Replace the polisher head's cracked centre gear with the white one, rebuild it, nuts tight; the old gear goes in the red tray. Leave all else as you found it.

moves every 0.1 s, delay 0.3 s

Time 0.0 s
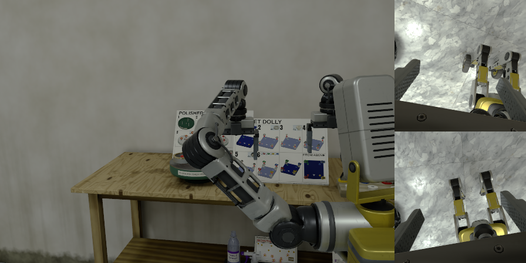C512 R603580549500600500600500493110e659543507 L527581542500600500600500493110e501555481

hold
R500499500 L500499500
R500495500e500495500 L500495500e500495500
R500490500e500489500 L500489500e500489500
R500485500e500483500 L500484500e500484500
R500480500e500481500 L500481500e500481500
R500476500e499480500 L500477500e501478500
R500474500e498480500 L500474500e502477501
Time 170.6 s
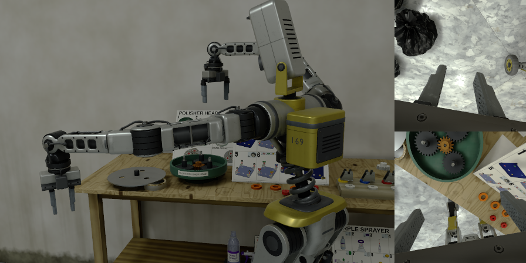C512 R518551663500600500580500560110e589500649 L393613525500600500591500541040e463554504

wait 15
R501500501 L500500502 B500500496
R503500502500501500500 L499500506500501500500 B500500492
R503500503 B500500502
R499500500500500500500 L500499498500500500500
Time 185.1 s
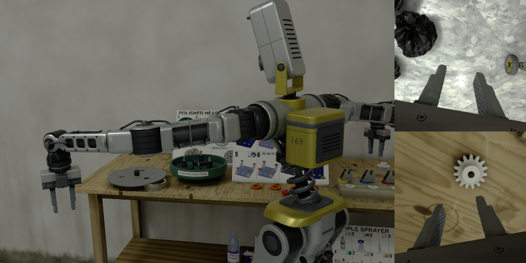C512 R713626693499600501543501410045e689564624 L393613526500600500592500540040e462554505

hold
R500500500500501500500
hold
hold
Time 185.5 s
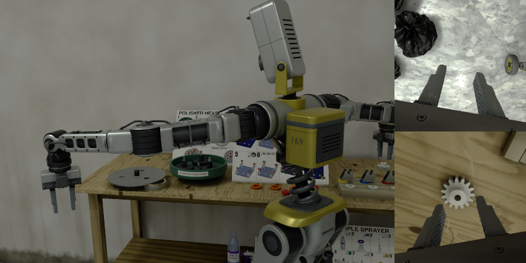C512 R720629690500600500536500407045e689564626 L393613526500600500592500540040e462554505

R500502502
R500505503
R500508503
R500511502
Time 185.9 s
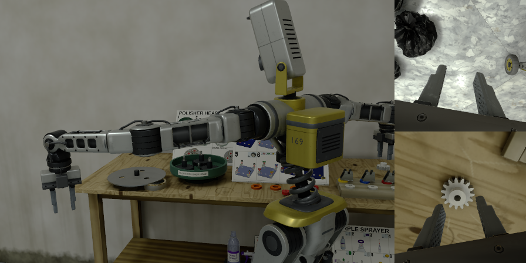C512 R720629690500600500535500406045e689564626 L393613527500600500592500540040e462554505

R500514502
R500515501
R500513500
R500510500
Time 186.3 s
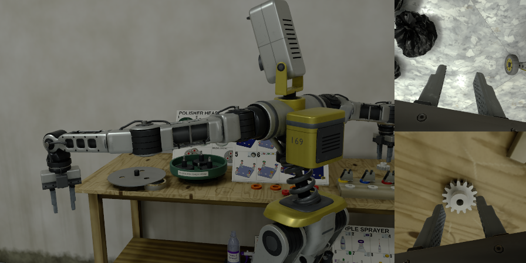C512 R720633691500600500536500407045e688564628 L393613527500600500592500540040e462554505

hold
hold
hold
R500500500500499500460
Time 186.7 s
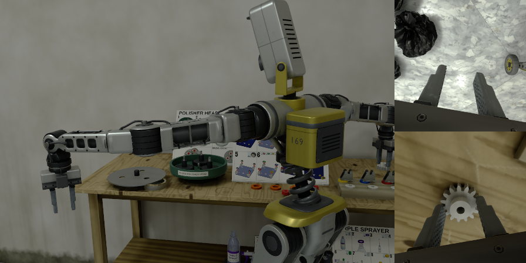C512 R720639691500600500535500406045e688566629 L393613526500600500592500540040e462554505

R500501500500499500460
R500501500500500500470
R500501500
hold
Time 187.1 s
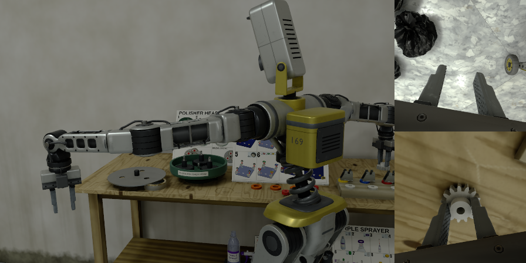C512 R720638691500600501536501407027e688566629 L393613527500600500592500540040e462554505

hold
R500495500e501502499
R499489500e502501497
R496483501
R491479502499499500500
R478479505499497500500
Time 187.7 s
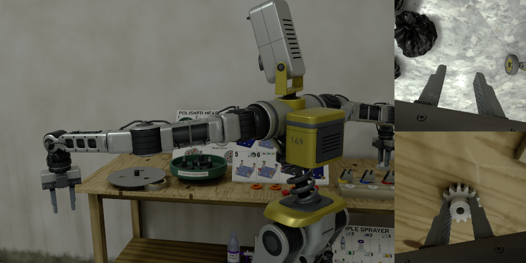C512 R720638691500600500536500407026e688566629 L393613526500600500592500540040e462554505

R465481507500495500500
R456483509500494500500e502499493
R451485510500493500500e501499499
R448485512500493500500e499498504
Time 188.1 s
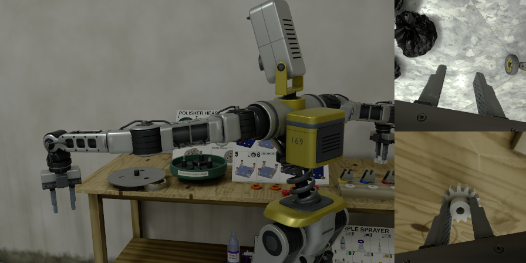C512 R715629693500600500538500408026e689564626 L393613527500600500592500540040e462554505

R448485511500493501500e498496509
R448485512500493501500e496496514
R449486511499493500500e495495515
R448485511500492500500e493495520
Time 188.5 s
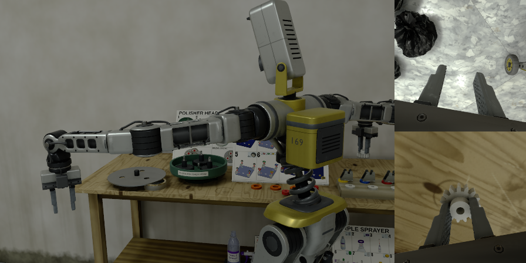C512 R697623696501600500546500411026e689563625 L393613526500600500592500540040e462554505

R448485511500493501500
R449484511500493501500
R449485511500493500500
R449485510500493500500
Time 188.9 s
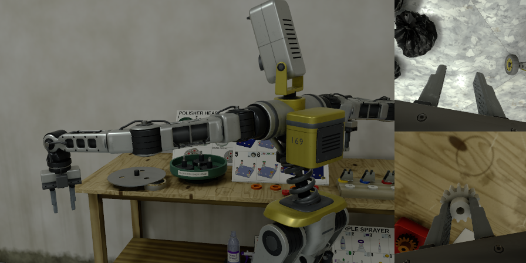C512 R672616702501600500557500418026e687561632 L393613526500600500592500540040e462554505

R450483509500493501500
R453477506500494501500
R457472502500495500500
R460467496500496500500
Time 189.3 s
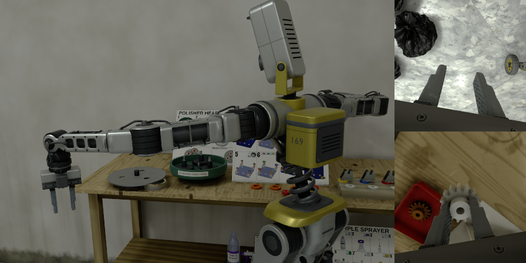C512 R649609707501600500565500424026e682556643 L393613526500600500592500540040e462554505

R461464492500497500500
R462463491500497500500
R462462491499497501500
R462462491499497501500e479482517
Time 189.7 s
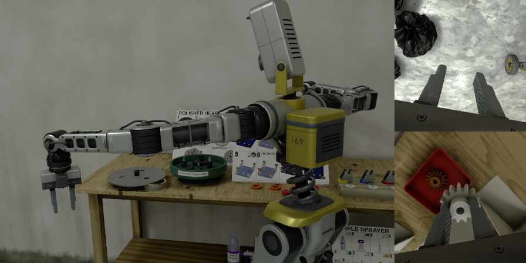C512 R630597708500600500571500430026e675552653 L393613527500600500592500540040e462554505

R461463491500497500500e477478516
R461464490500498500500
R460467490500498500500
R457475490500497500500
